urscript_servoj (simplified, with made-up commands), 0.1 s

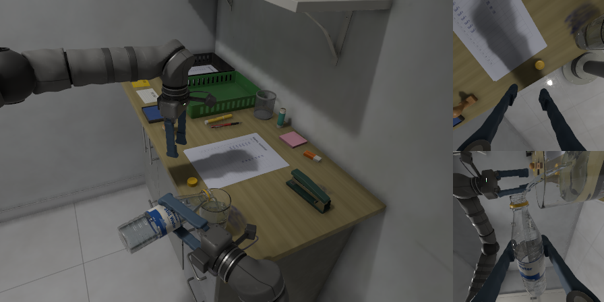R joints 21 16 -47 94 -86 45 -3, 446 164 119, 9 100 -1, 5 -1 -100, 52. L joints 76 41 -78 69 -135 107 105, 640 331 108, 0 0 -100, -93 -37 0, 50. Camera 150 -162 619, 67 44 -60, 59 -80 8
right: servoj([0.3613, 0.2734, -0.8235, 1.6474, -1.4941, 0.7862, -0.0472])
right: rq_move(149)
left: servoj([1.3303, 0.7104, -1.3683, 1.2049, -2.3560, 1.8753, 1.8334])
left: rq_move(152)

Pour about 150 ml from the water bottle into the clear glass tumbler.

right: servoj([0.3626, 0.2752, -0.8343, 1.6281, -1.5122, 0.7843, -0.1901])
right: rq_move(152)
